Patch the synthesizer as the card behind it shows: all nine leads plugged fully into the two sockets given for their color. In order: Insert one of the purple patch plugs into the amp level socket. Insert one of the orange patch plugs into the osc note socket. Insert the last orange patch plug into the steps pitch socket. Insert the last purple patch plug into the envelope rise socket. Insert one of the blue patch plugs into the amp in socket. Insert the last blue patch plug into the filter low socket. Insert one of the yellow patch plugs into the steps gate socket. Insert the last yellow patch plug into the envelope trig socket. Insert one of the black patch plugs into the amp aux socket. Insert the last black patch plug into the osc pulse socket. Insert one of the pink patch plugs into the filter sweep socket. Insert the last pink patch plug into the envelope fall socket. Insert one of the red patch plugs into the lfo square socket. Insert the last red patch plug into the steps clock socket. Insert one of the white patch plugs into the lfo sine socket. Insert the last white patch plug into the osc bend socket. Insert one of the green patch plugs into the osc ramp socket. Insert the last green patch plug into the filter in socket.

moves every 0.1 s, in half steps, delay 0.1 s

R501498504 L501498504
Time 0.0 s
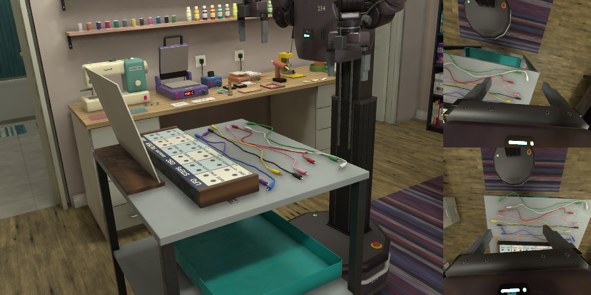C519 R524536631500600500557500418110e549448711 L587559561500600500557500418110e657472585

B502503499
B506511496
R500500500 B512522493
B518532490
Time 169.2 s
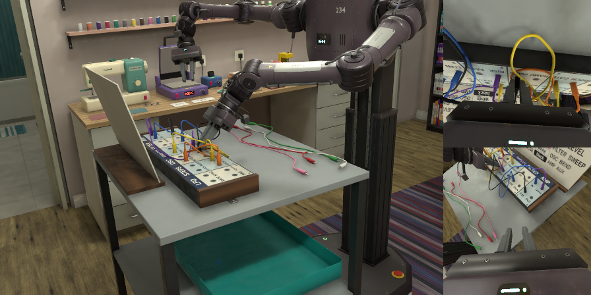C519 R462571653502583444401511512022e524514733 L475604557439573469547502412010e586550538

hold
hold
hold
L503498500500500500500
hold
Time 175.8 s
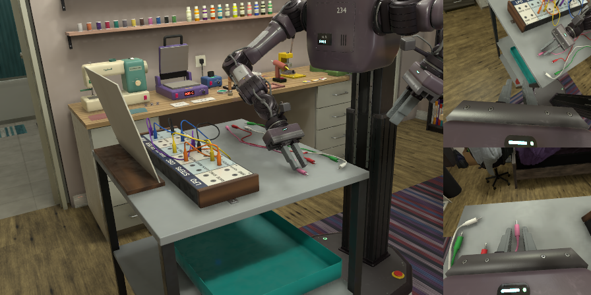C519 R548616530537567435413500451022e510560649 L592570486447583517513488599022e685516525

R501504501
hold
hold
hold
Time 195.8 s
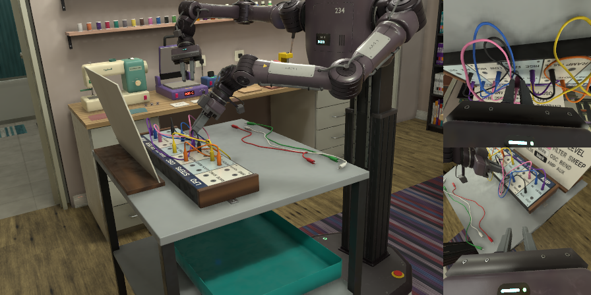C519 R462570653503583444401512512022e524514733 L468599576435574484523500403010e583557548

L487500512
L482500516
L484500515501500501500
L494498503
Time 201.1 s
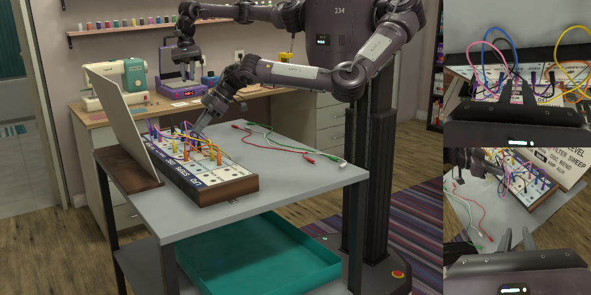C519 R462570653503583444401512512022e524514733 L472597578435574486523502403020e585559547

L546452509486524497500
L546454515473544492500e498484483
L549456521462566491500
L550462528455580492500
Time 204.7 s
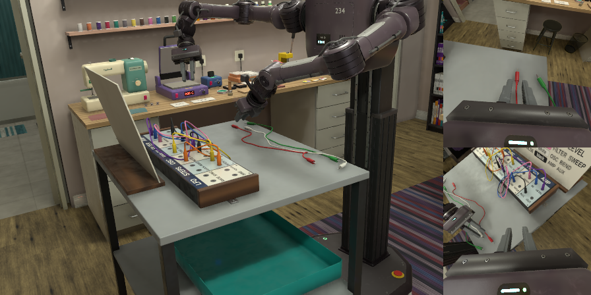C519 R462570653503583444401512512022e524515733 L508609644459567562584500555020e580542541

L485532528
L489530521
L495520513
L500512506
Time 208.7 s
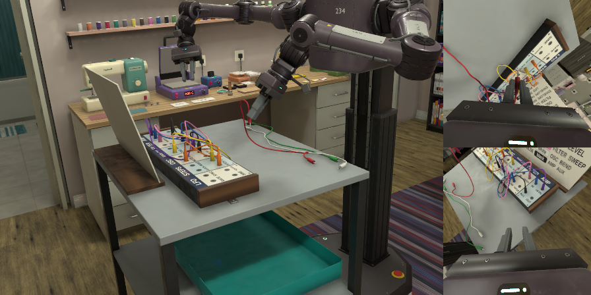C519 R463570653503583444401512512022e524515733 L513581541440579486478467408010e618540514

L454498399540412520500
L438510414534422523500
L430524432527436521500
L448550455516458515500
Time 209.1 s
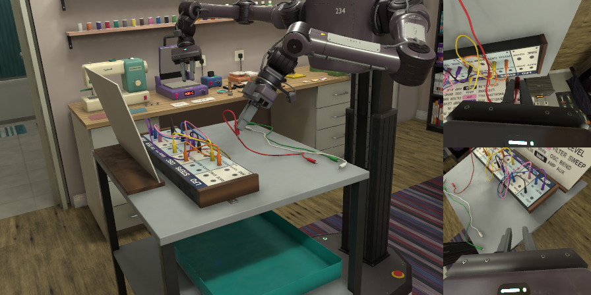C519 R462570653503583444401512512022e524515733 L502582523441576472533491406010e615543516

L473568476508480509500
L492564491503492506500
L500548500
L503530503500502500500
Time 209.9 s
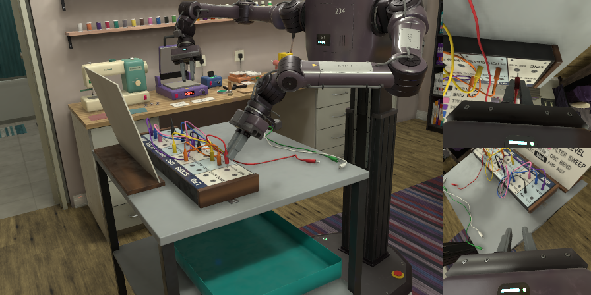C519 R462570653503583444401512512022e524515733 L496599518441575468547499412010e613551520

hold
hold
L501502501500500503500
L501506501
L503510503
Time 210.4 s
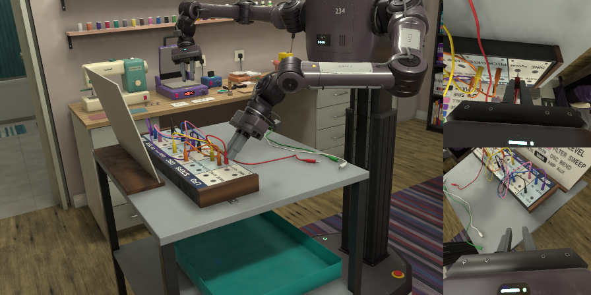C519 R462570653503583444401512512022e524515733 L496600518441574468547500412010e613551520

L503512500
L503514500
L504514499
L504520499
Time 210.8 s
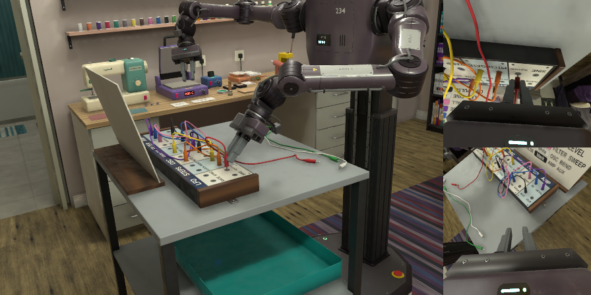C519 R463570653503583444401512512022e524515733 L496602519440573468547500412010e613552520

L504526499
L504530499
L506532500
L506538500
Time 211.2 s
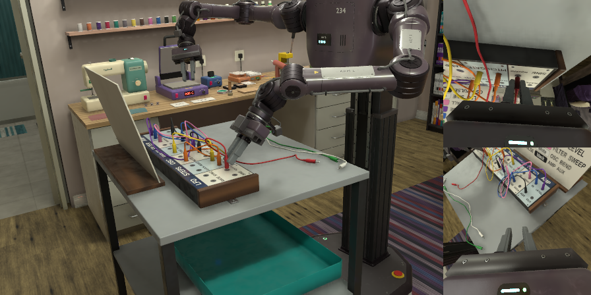C519 R463570653503583444401512512022e524515733 L496603519439572467547500412010e614552520

L506544500
L506550500
L507556499
L507560499
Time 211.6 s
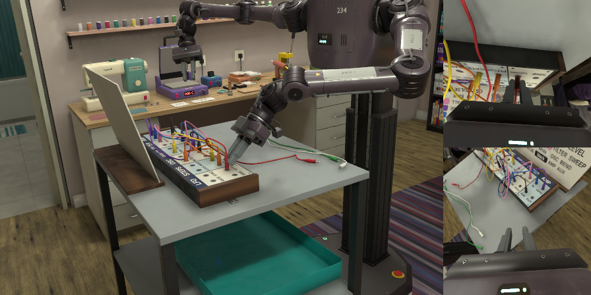C519 R463570653503583444401511512022e523515732 L496604519438571467548500412010e615553520

L508564500e493506507
hold
hold
L507552502
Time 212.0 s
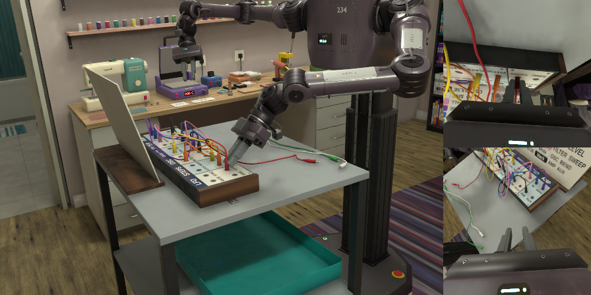C519 R463570654503583444401511512022e523515732 L496604519437570466548500412010e615552520

L506542500
L506534500
L506524500
L506514500
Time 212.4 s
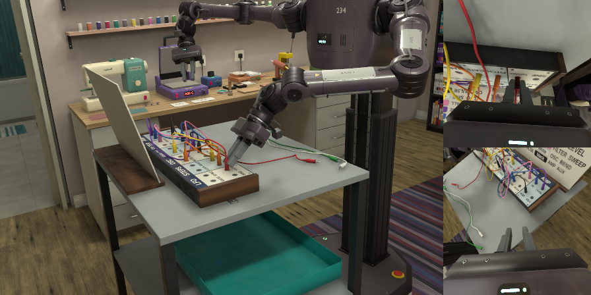C519 R463570653503583444401512512022e523515732 L496604519438571467547500412010e615552520

L506508500
L506506500
hold
hold
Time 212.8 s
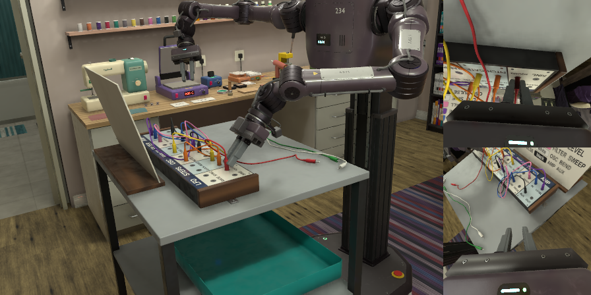C519 R462570653503583444401512512022e524515733 L496604519440573468547500412010e614552520

hold
L503498500500500500500
hold
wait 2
R510500491501496501497 L504498499500500500512
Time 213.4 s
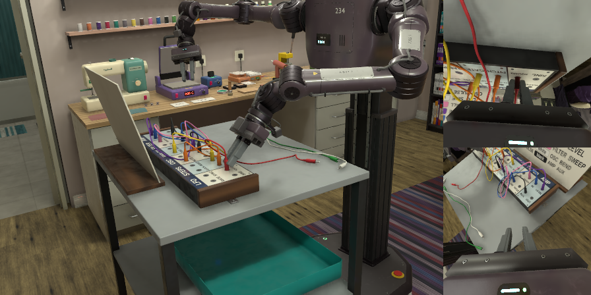C519 R462570653503583444401512512022e524514733 L496604519440573468547500412010e614552520

R521504478501490501500
R540510455500482500500
R560516432500474500500
R574520411500468500500 L508498503
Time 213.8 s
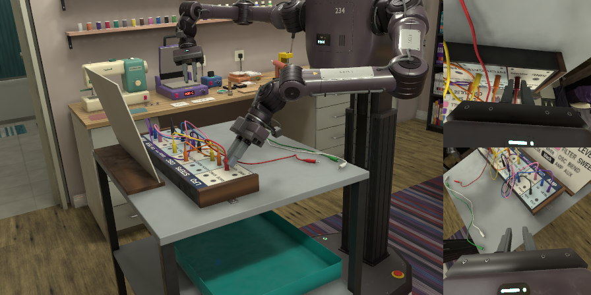C519 R467571648507583445401511505022e522515731 L496604519440573468547500412022e614552520

R583524401499464499500 L514492506501500499500
R587524397497464500500 L525476513
R590524397496464498500 L536458519
R590524397493464498500 L547444522499502499500
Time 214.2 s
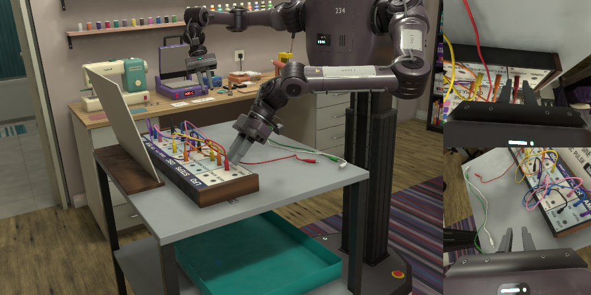C519 R486577624523582448404512475019e511525720 L499601521440574469547500412022e617552519

R590526397493464498500 L554438524494508497500
R588524395493464498500e453540410 L558436523485526489500
R587524397492464500500e456526404 L563438519474544483500
R587524397490466498500e464524401 L569444508463562477500
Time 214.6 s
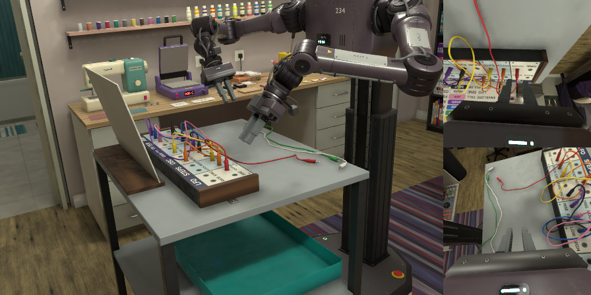C519 R503583604537580452413512452019e503533706 L509589525440574470538493408022e621549517

R588524395489466497500 L575452496456578472500
R587524397487466498500 L580460484453584472500
R588528398486466497500 L583470473450586475500
R587534402486468497500 L581478464451588479500
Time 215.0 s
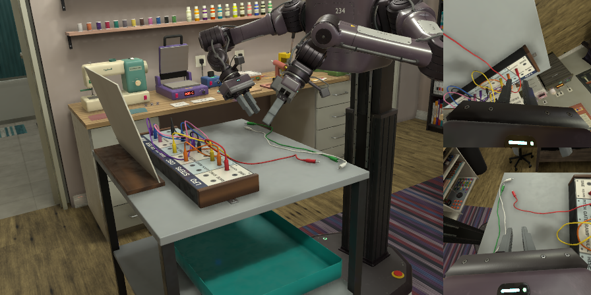C519 R523588580551575458430508430019e497539683 L525578525440577479482461410022e634539511

R585540409486470497500 L578486458453590481500
R576548426486474497500 L577490457453590484500
R564552442487478495500 L576492458453590486500
R547548463492486497500 L574490460451590491500
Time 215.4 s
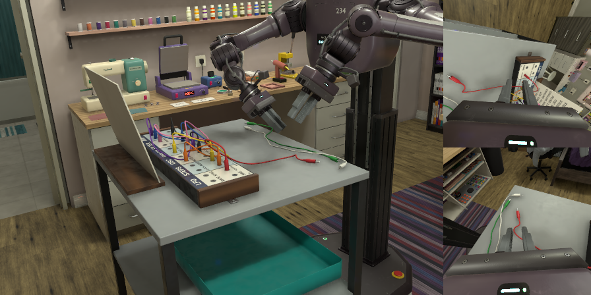C519 R543599558564569465450502413019e501547656 L545575514442581492424442470022e661528512

R532542479 L576490458451590493500
R519528491 L576490458452590495500
R510514499 L576490458453592496500
R504506502500500500500 L574492457453592499500
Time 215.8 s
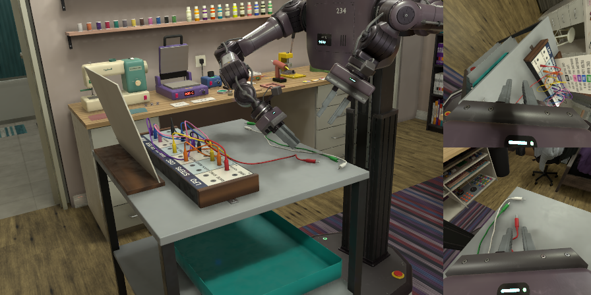C519 R549607553566567466454500411019e503549652 L560573506443582500423447536022e673522517

L574492457453592502500
L574492457454590506500
L573492458459586508500
L567492464466570507500
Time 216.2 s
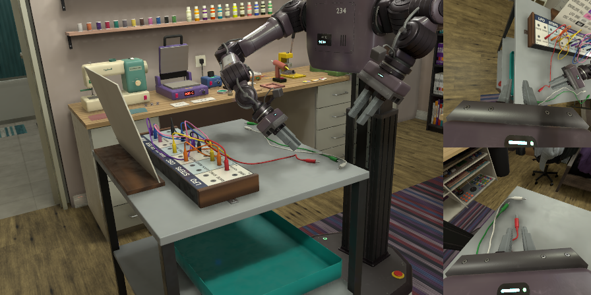C519 R550608553566567466454500411019e504550651 L576572495445583510470469590022e682516523

L557492470476552506500
L545494475484530504500
L533496483493514501500
L522496491
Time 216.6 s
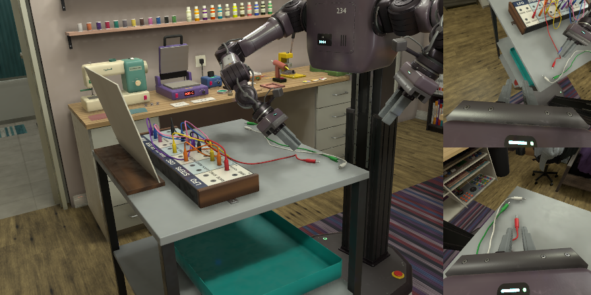C519 R550608553566567466454500411019e504550651 L589570487447583516510488599022e685514525

R500498503 L511496498
L506498500
hold
hold
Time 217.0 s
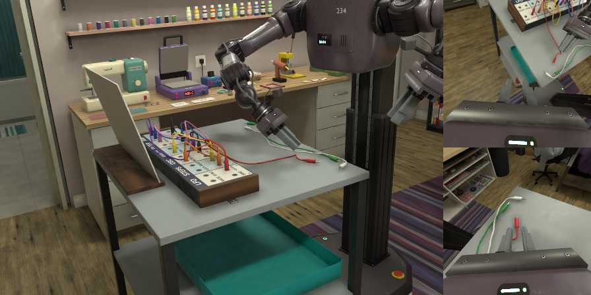C519 R550608553566567466454500411019e504550651 L592570486447583517512488599022e685514525

hold
hold
L500498506
R498500507 L498498507
R497500508 L498500507
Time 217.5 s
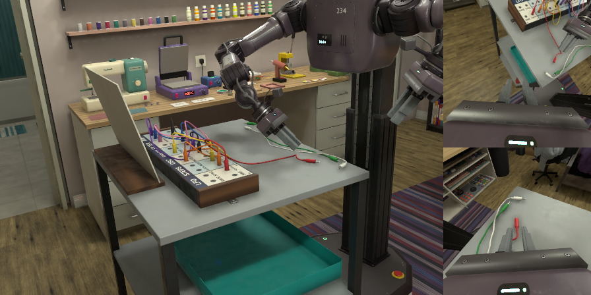C519 R550608553566567466454500411019e504550651 L592570486447583516512488599022e685514525

hold
R500498503 L500498506
hold
hold
R510504499
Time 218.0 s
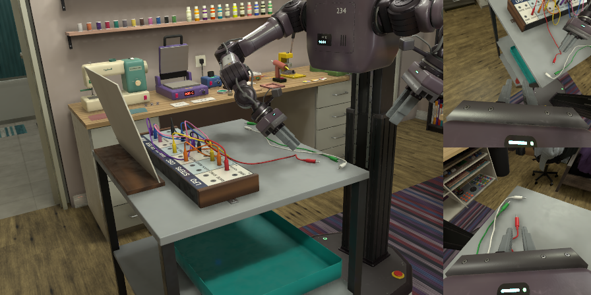C519 R549608554566567466454500411019e503550652 L592570486447583516512488599022e685514525

R519510494
R529518487
R535526485
R532530487499502499500
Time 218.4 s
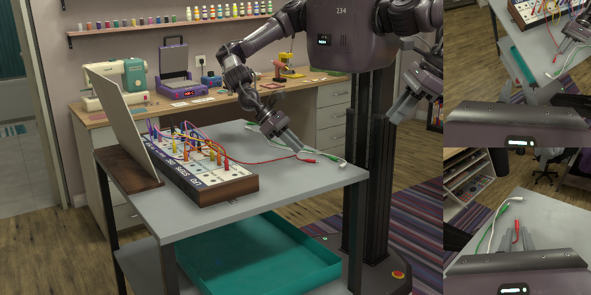C519 R554611551566567466454500411019e506552648 L592570486447583516512488599022e685514525

R522530491
R513522496
R506512500
L500498503
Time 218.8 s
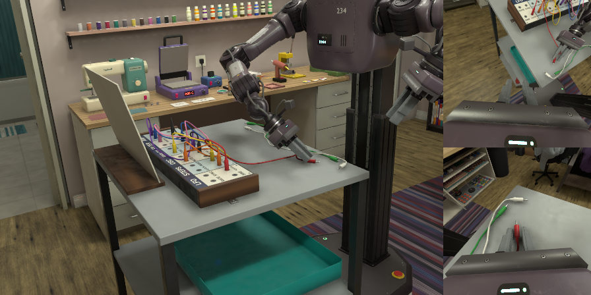C519 R558617549566566465453500411019e508555647 L592570486447583516512488599022e685514525

hold
hold
R500498503499500501481
hold
R501500504
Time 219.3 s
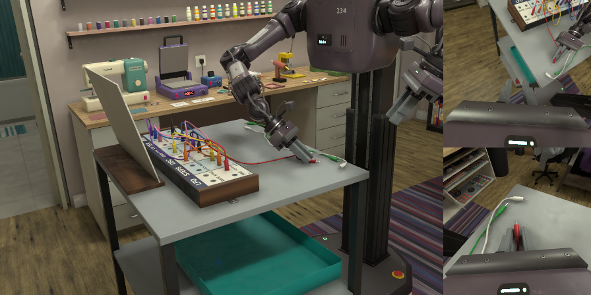C519 R558617549566567465453500412019e508555647 L592570486447583516512488599022e685514525

hold
hold
hold
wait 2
R498494504
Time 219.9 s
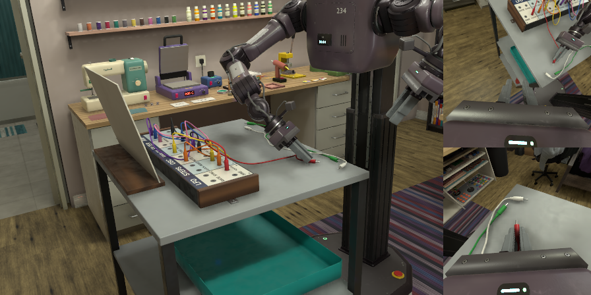C519 R558617549566567465453499412010e508555647 L592570486447583516512488599022e685514525

R494486505501502499500
R488470508504508499500
R484456512511516498500
R478446515527534494500
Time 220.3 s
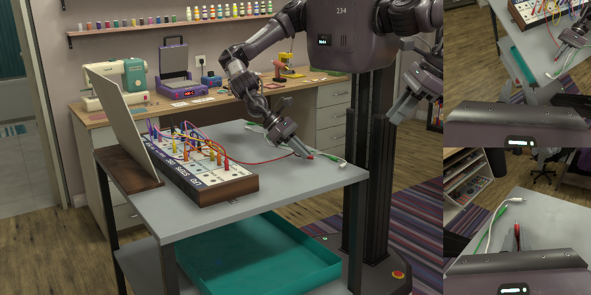C519 R556613550565567464449502414010e507554649 L592570486447583517512488599022e685514525

R472440514540554491500
R467438511547570487500
R461440508550582481500
R457442504549588480500
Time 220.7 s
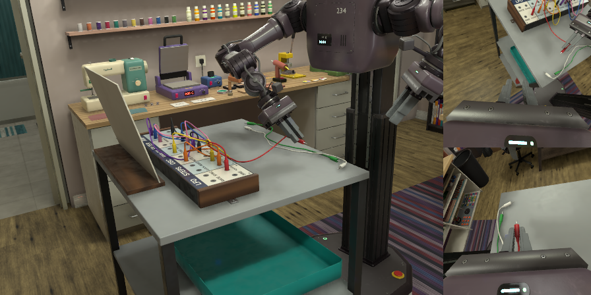C519 R548599552551575459416534458010e503551654 L592570486447583516512488599022e685514525

R455446501546590480500e490478495
R449452495542592478500e485462492
R445458490536596478500e483452491
R441464486532598476500e483446491
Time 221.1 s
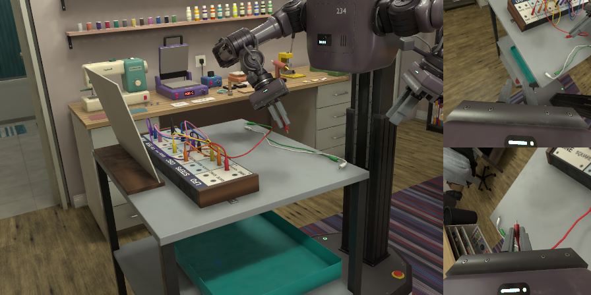C519 R539589551536582455417550524010e501547654 L592570486447583516512488599022e685514525

R439472483527598476500e489454485
R437478479521598476500e494460481
R439482477517598474500e497462479
R438488473510600472500e501470475
